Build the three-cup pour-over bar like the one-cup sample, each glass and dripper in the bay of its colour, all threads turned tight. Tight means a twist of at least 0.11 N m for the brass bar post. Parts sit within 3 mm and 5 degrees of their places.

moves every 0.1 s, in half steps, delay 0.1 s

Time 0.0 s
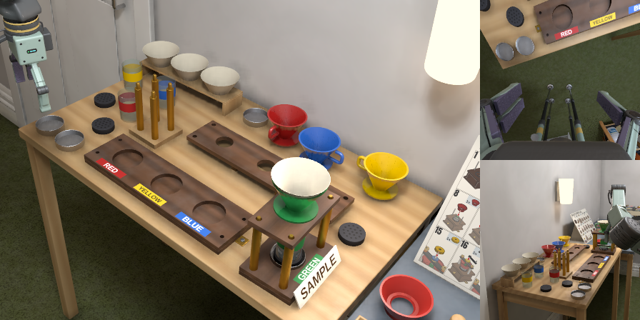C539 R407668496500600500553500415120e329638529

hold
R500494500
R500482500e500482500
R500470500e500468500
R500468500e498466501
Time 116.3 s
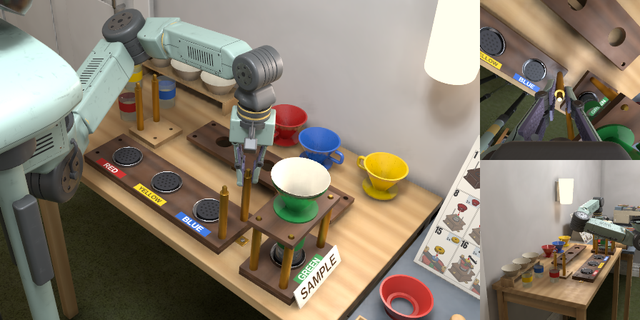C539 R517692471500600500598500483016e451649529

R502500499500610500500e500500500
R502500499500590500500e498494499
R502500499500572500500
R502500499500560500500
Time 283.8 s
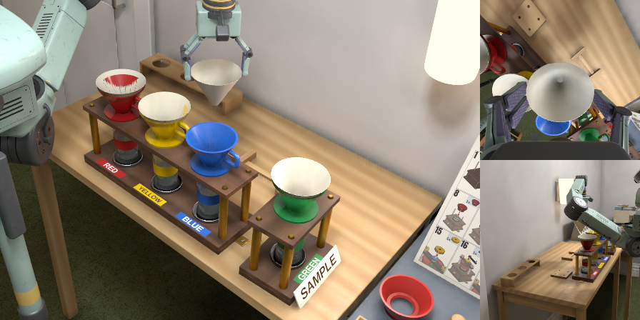C539 R498655506500600500599500514107e422626545

R499468388e560490471
R499480390e562494470
R498498403e565510478
R500516423e552516486
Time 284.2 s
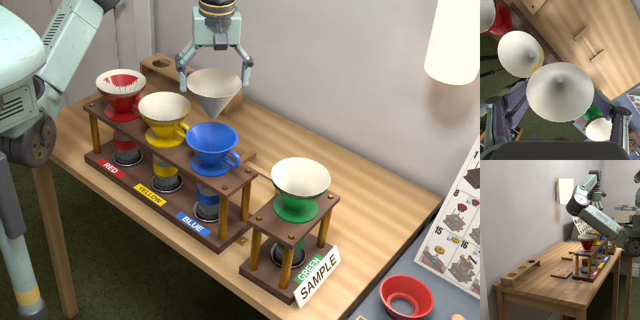C539 R498649484500600500599500514107e434624539

R500546454
R501566479
R499564496
R501546502
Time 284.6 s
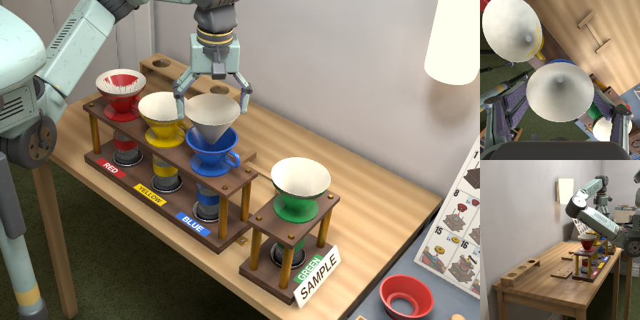C539 R498659475499600500599500514107e441627538

R501524502
R500508500
hold
hold
R500510500
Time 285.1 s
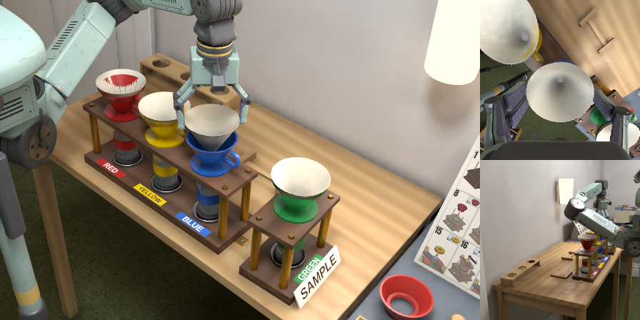C539 R498663475500600500599500514107e441630540

R502520499
R502530499
R502532501
R501528502
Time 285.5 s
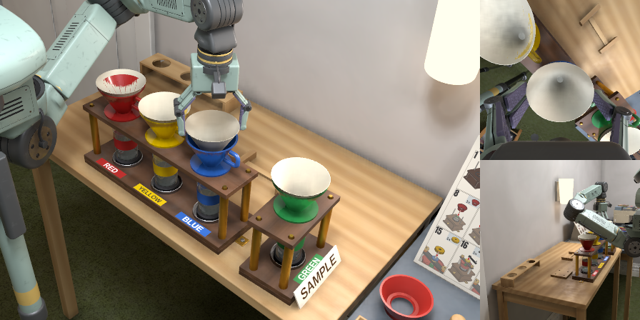C539 R498668475499600500599501514107e442631541

R500518500
R500508500
hold
hold
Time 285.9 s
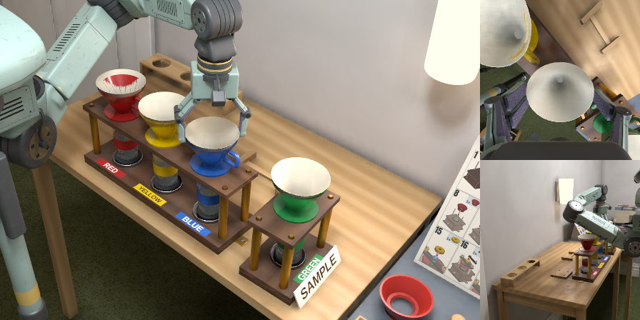C539 R498671475500600500599500514107e442633542

R500500500500500500510
hold
hold
hold
